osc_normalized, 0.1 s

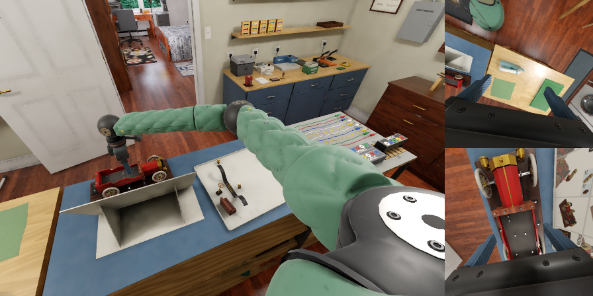R 886 -27 143, 0 0 -100, -99 10 0, 99. L 469 651 655, 0 0 -100, 0 100 0, 110. Base. Head -34 41. Camera 133 -38 789, 62 -42 -66, -56 -83 1

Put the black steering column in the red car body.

[-0.049, -0.175, 0.001, 0.002, 0.001, 0.033, -0.07, -0.001, -0.005, 0.002, 0.000, 0.000, 0.000, -1.00, 0.000, 0.000, 0.000, 0.000, 0.000]
